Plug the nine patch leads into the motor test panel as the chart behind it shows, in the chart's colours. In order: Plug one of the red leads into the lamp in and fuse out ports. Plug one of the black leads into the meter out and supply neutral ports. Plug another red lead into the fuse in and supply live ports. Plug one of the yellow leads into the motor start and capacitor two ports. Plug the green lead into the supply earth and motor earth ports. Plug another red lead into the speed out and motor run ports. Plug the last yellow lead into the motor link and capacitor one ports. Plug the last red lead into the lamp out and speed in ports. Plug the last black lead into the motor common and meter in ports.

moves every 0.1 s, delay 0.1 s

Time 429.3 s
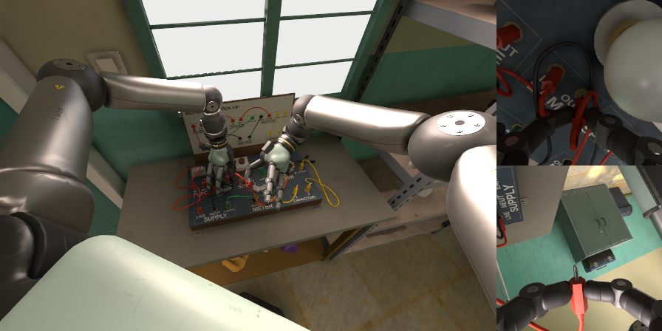C550 R506619325436545438553467422008t500485629i523596634m500511631r477595636e577550296 L484654362511598483558508581005t500513644i523422645m500490646r477422645e422550336 E522550

L500510499
L500510498
L500512498
L499513498
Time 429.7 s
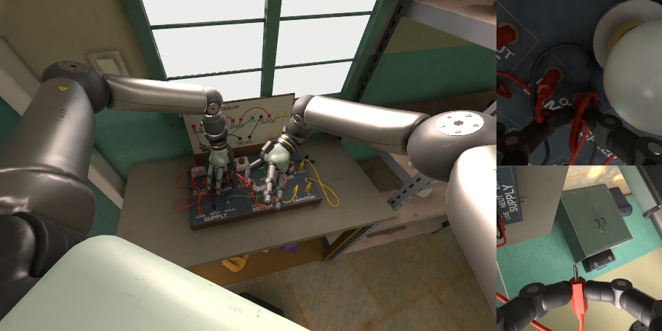C550 R506619325436545438553467421008t500485629i523596634m500511631r477595636e577550296 L485655362511598483558508581005t500512643i523422645m500489646r477422645e422551337 E522550

L499513498
hold
hold
L499505498t500476487m500539474e505500502
